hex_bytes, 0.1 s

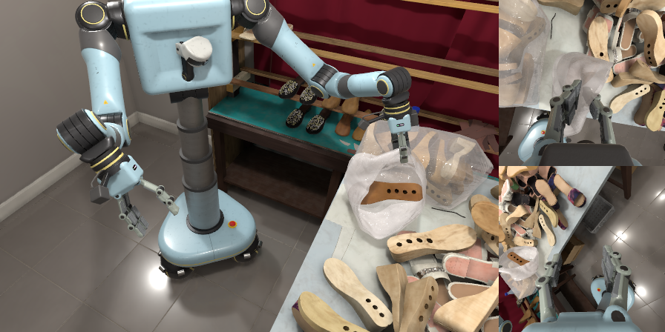R -190 557 451, 52 82 -24, -85 48 -20, 69. L 447 634 738, 30 91 -28, -23 -22 -95, 2. Camera 895, 0 67 74, 100 0 0

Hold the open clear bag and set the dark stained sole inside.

8007FF80080080080056D7FA7C98A88248197FDFD1
